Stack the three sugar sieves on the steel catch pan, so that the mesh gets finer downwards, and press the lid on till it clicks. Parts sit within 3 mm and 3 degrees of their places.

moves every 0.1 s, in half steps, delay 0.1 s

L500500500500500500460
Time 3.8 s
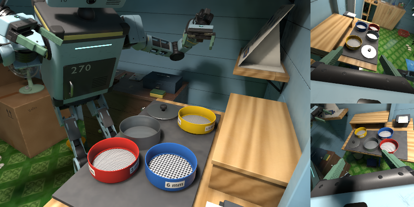C527 R424535400584555505503505400110e315547384 L547545472473549417405501531110e535571567

L503512487504492501460
L506528467512480501460
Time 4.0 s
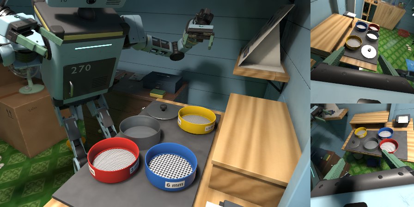C527 R424535400583555505504505400110e315547384 L547545472474549417405501530093e535571567

L508540451516474502460
L509544446518470504460
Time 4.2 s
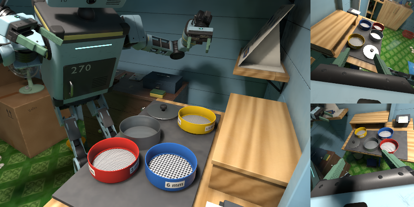C527 R424535400583555505504505400110e315547384 L548549467481554418402499522065e536569568

L509546446518468504500
L509548446518468504500
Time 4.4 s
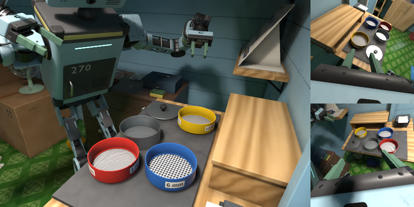C527 R424535400583555505503505400110e315547384 L549554461490559420401496510036e537566567

L511548445519468505500
L511546445519468505500
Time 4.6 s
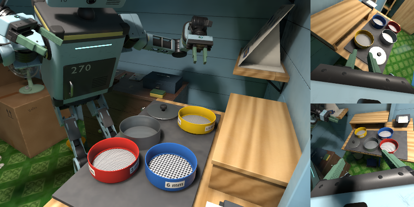C527 R424535400583555505503504400110e315547384 L550559455498564424400494498032e539565563

L509546446518468504500
L508546448519468502500
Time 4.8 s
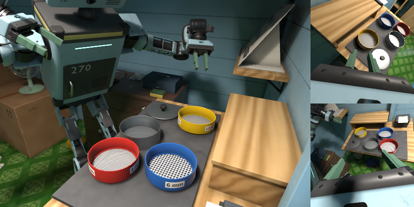C527 R424535400583555505503504400110e315547384 L551564449505570429401493485032e542567555

L508544448519468502500
L508544448519468502500
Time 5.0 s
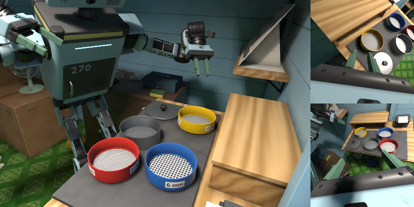C527 R424535400583555505503504400110e315547384 L552570443513575435404493473032e543570546

L507546449519468502500
L506546451518468504500
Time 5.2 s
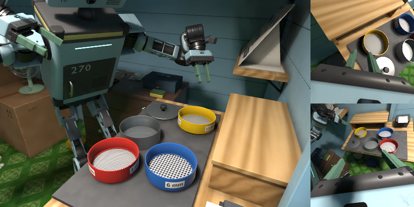C527 R424535400583555505503504400110e315547384 L553575437520579443408494461032e544571537

L507546452518468504500
L507548452519468502500
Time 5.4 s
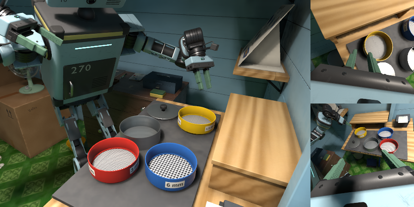C527 R424535400583555505503504400110e315547384 L554580432525584451414496449032e544572528

L505544455516476502500
L503536461509486502500
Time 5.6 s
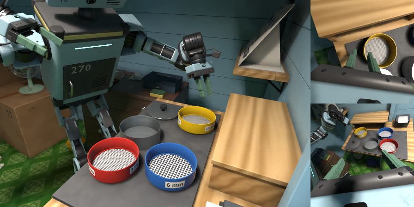C527 R424535400583555505503504400110e315547384 L555585426529587460420499440032e543573518

L501524476503492500500
hold
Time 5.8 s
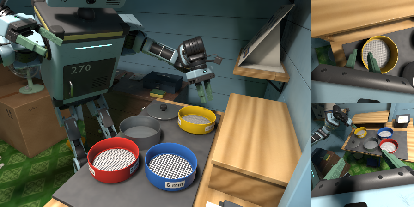C527 R424535400583555505503505400110e315547384 L555589422530588464423500436032e541574513

L500502500
hold
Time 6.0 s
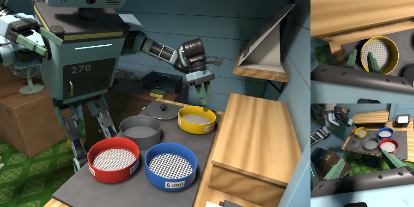C527 R424535400583555505504505400110e315547384 L555589422531588464424500435032e541574511

hold
L502510497
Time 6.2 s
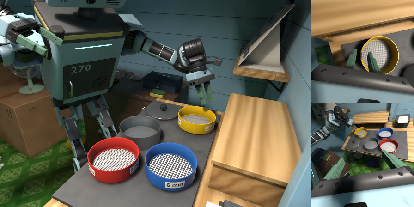C527 R424535400584555505503505400110e315547384 L555589422531588464423500436032e541574512

L509526492
L510538490
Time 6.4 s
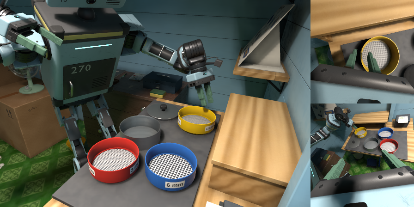C527 R424535400584555505504505400110e315547384 L555591422531588464423500436032e541575512

L508538493
L502534497
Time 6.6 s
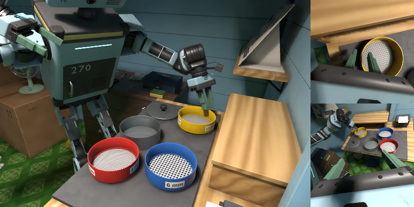C527 R424535400583555505504505400110e315547384 L557596421531588464423500436032e540576512

L501528498
L502518501
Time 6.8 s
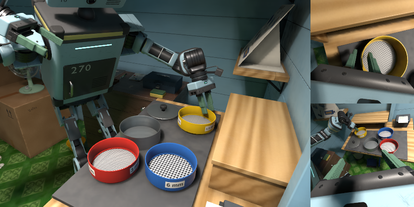C527 R424535400583555505504505400110e315547384 L557599420530588464423500436032e540578512

hold
hold
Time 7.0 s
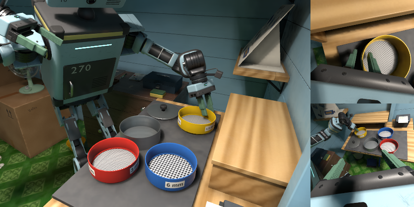C527 R424535400584555505504505400110e315547384 L557601420531588464423500436032e539579513

L500498500500500500468
hold
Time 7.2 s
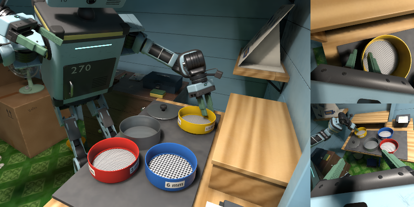C527 R424535400584555505504505400110e315547384 L557601420531588464423500436032e539579513

hold
hold
